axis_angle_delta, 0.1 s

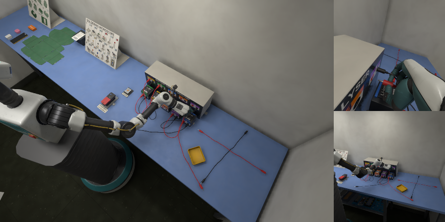R 410 -731 122, 28 -39 -88, -37 -89 28, 1, tips 18 34 107, 19 55 108, 6 44 63, -10 42 56, -22 42 51. Base. Camera -202 -784 1207, 46 16 -87, 29 -96 -3

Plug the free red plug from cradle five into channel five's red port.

position: 0.2 -0.2 0.1; rotation: 0.04 1.00 -0.02 0.6; gripper: 0.0; thumb: 0.2 1.7 -1.0; index: 0.2 -1.6 -1.0; middle: 0.0 0.0 0.0; ring: 0.0 -0.1 0.1; little: 0.0 0.0 0.0
base: 0.0 0.0 0.0
